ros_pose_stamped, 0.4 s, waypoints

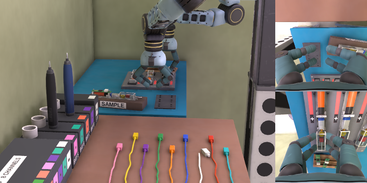R 267 -170 48, 0 -1 -100, 100 -2 0, 19, tips 18 -17 130, 19 17 131, -19 18 131, -19 -17 131. L 301 207 74, 0 0 -100, 100 -3 0, 20, tips 18 18 109, 19 -19 109, -19 -18 109, -19 18 109. Base. Camera 222 1682 526, 8 -95 -30, -100 -9 0
right_pose: {position: {x: 0.2671, y: -0.1701, z: 0.0480}, orientation: {x: 0.713, y: 0.701, z: -0.004, w: 0.004}}
right_gripper: {position: 0.0185}
right_thumb: {thumb_x: 0.0184, thumb_y: -0.0172, thumb_z: 0.1304}
right_index: {index_x: 0.0186, index_y: 0.0175, index_z: 0.1306}
right_middle: {middle_x: -0.0186, middle_y: 0.0177, middle_z: 0.1309}
right_ring: {ring_x: -0.0186, ring_y: -0.0170, ring_z: 0.1312}
left_pose: {position: {x: 0.3013, y: 0.2066, z: 0.0744}, orientation: {x: 0.718, y: 0.696, z: -0.002, w: 0.000}}
left_gripper: {position: 0.0205}
left_thumb: {thumb_x: 0.0185, thumb_y: 0.0181, thumb_z: 0.1088}
left_index: {index_x: 0.0186, index_y: -0.0186, index_z: 0.1093}
left_middle: {middle_x: -0.0186, middle_y: -0.0178, middle_z: 0.1090}
left_ring: {ring_x: -0.0186, ring_y: 0.0181, ring_z: 0.1091}
base: {forward: 0.0000, left: 0.0000, turn_left: 0.000}

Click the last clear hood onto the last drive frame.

right_pose: {position: {x: 0.2669, y: -0.1708, z: 0.0451}, orientation: {x: 0.714, y: 0.700, z: -0.002, w: 0.002}}
right_gripper: {position: 0.0037}
right_thumb: {thumb_x: 0.0184, thumb_y: -0.0082, thumb_z: 0.1270}
right_index: {index_x: 0.0186, index_y: 0.0018, index_z: 0.1243}
right_middle: {middle_x: -0.0186, middle_y: 0.0018, middle_z: 0.1245}
right_ring: {ring_x: -0.0186, ring_y: -0.0009, ring_z: 0.1247}
left_pose: {position: {x: 0.3014, y: 0.2068, z: 0.0743}, orientation: {x: 0.718, y: 0.696, z: -0.002, w: 0.000}}
left_gripper: {position: 0.0202}
left_thumb: {thumb_x: 0.0185, thumb_y: 0.0187, thumb_z: 0.1089}
left_index: {index_x: 0.0186, index_y: -0.0184, index_z: 0.1092}
left_middle: {middle_x: -0.0186, middle_y: -0.0175, middle_z: 0.1092}
left_ring: {ring_x: -0.0186, ring_y: 0.0177, ring_z: 0.1089}
